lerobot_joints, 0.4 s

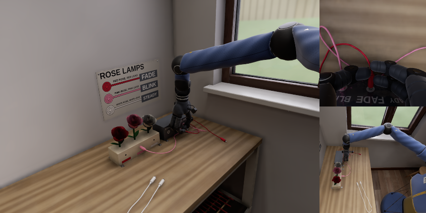R joints 98 27 -115 64 -71 15 22, 981 -279 37, 4 2 -100, -28 96 0, 0, tips 0 -15 159, 15 4 160, -15 12 161. Torso joints 597. Base. Camera 126 243 583, 84 -39 -37, -44 -89 -6
{"j1.pos": 98.4, "j2.pos": 26.9, "j3.pos": -115.4, "j4.pos": 64.2, "j5.pos": -71.2, "j6.pos": 15.0, "j7.pos": 22.5, "grip.pos": 0, "thumb_x.pos": 0.0, "thumb_y.pos": -14.9, "thumb_z.pos": 158.6, "index_x.pos": 15.2, "index_y.pos": 4.2, "index_z.pos": 159.8, "middle_x.pos": -15.2, "middle_y.pos": 11.9, "middle_z.pos": 160.8, "t1.pos": 597.0, "forward.pos": 0.0, "left.pos": 0.0, "turn_left.pos": 0.0}

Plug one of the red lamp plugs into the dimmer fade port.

{"j1.pos": 98.2, "j2.pos": 25.6, "j3.pos": -115.5, "j4.pos": 61.8, "j5.pos": -71.4, "j6.pos": 15.7, "j7.pos": 21.5, "grip.pos": 0, "thumb_x.pos": 0.0, "thumb_y.pos": -9.9, "thumb_z.pos": 155.5, "index_x.pos": 15.2, "index_y.pos": 1.0, "index_z.pos": 157.7, "middle_x.pos": -15.2, "middle_y.pos": 5.9, "middle_z.pos": 157.8, "t1.pos": 597.0, "forward.pos": 0.1, "left.pos": 0.0, "turn_left.pos": 0.0}
